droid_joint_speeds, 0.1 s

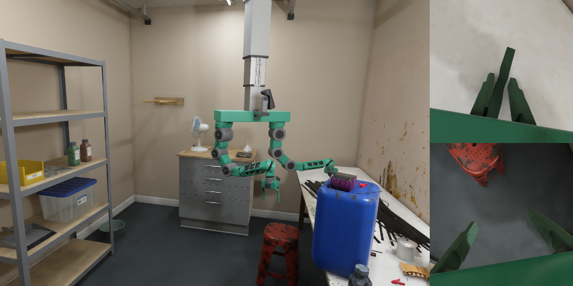R joints -27 -14 48 79 132 139 -147, 400 -11 43, 2 10 -99, 85 53 7, 104. L joints 82 0 36 61 127 76 26, -22 877 12, -39 59 -71, 83 55 0, 28. Torso joints 253. Base. Camera 1933 -898 742, -94 29 -18, 29 96 3

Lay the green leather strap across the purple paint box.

[0.00, 0.00, 0.00, 0.00, 0.00, 0.00, 0.00, 0.00, 0.00, 0.00, 0.00, 0.00, 0.00, 0.00, 0.00, 0.58, 0.000, 0.000, 0.000, 0.00]
